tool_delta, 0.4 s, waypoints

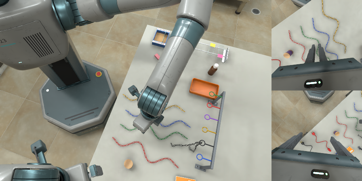R -180 619 -26, 0 100 0, 94 0 35, 128. L 46 735 175, 1 100 -1, 63 0 77, 15. Camera 797, -1 92 40, 100 1 0

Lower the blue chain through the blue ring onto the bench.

R500500500500500500500 L608500515499501495500
